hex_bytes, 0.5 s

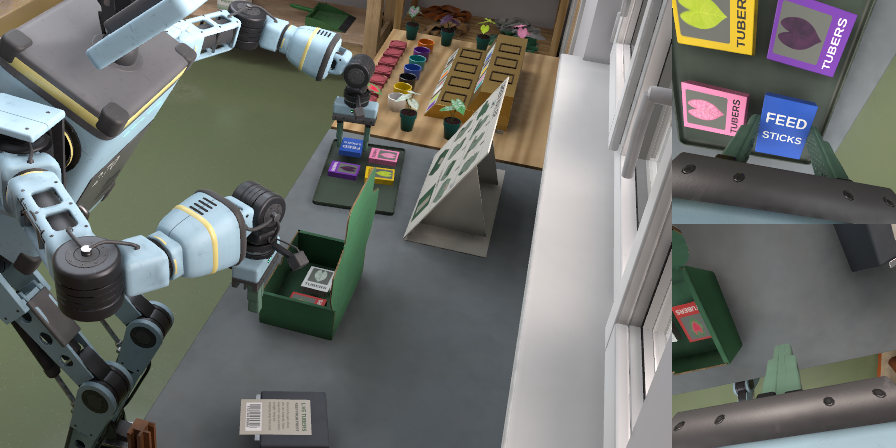R -69 977 1186, 0 100 0, -28 0 -96, 0. L 127 1070 1987, 0 100 0, -98 0 18, 57. Base. Camera 1108, 4 55 83, 100 -8 0

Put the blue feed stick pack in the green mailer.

800800800800800800FF791F7F53A88078133DB7E8800800800
